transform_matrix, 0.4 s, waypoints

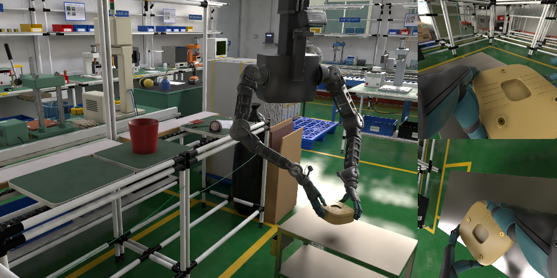R 435 55 605, 5 95 -32, 56 -29 -78, 30, tips 55 104 74, 26 144 97, 5 153 102, -17 145 98. L 463 144 524, 9 -56 -83, -99 -15 -1, 96, tips 2 25 114, 20 -123 113, 4 -119 117, -12 -115 116. Base. Camera 1924 -991 1442, -92 25 -30, 26 97 1
right matrix: 0.828 0.559 0.046 0.435 0.143 -0.289 0.947 0.055 0.543 -0.777 -0.319 0.605; gripper: 0.030; thumb: 0.055 0.104 0.074; index: 0.026 0.144 0.097; middle: 0.005 0.153 0.102; ring: -0.017 0.145 0.098
left matrix: 0.121 -0.989 0.089 0.463 -0.818 -0.151 -0.555 0.144 0.562 -0.006 -0.827 0.524; gripper: 0.096; thumb: 0.002 0.025 0.114; index: 0.020 -0.123 0.113; middle: 0.004 -0.119 0.117; ring: -0.012 -0.115 0.116
base: 0.000 0.000 0.000

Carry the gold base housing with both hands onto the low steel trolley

right matrix: 0.833 0.553 0.029 0.426 0.131 -0.247 0.960 0.068 0.538 -0.796 -0.278 0.569; gripper: 0.015; middle: 0.003 0.137 0.116; ring: -0.018 0.135 0.107
left matrix: 0.142 -0.984 0.104 0.463 -0.810 -0.176 -0.559 0.137 0.569 -0.005 -0.823 0.486; thumb: 0.015 0.025 0.115; index: 0.021 -0.118 0.116; ring: -0.012 -0.116 0.117
